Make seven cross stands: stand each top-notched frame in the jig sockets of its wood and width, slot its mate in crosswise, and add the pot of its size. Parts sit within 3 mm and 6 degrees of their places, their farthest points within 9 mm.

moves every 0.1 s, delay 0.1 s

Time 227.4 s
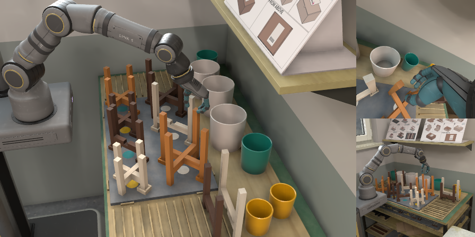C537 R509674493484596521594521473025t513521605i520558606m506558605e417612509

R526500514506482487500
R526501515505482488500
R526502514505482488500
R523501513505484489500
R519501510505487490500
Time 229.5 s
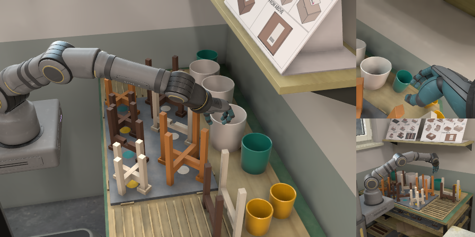C537 R523674470502595530598493516025t513521605i520558606m506558605e421625467

B480440501
B482446500
B485454500
B488464500
B492475500
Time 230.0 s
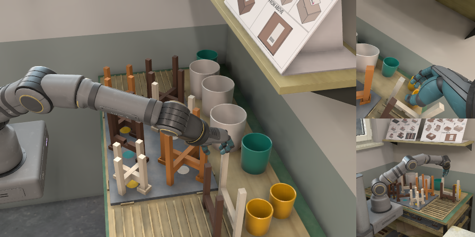C537 R519674439502595531598493516025t513521605i520558606m506558605e417625436

B496488500
hold
R501500503500500500500
hold
hold
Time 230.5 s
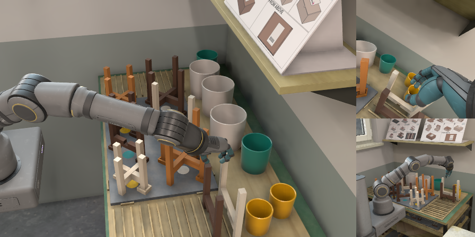C537 R519674434502595530598493516025t513521605i520558606m506558605e417625430

hold
hold
R500507500
R500517500
R500534500
